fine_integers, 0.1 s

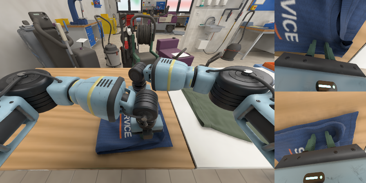R 569 -17 24, 0 -5 -100, 7 -100 5, 32. L 387 -40 22, 0 -7 -100, 7 -100 7, 28. Base. Head 0 42. Camera 217 0 436, 74 0 -67, 0 -100 0
56902,-1717,2409,30861,1076,19,3217,38717,-3962,2232,30693,1086,29,2776,0,0,0,-12,7335

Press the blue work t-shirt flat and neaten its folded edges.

57010,-3417,2309,30863,1079,-115,7217,38815,-5562,2132,30693,1086,29,6776,-2,-15,1,-16,7336
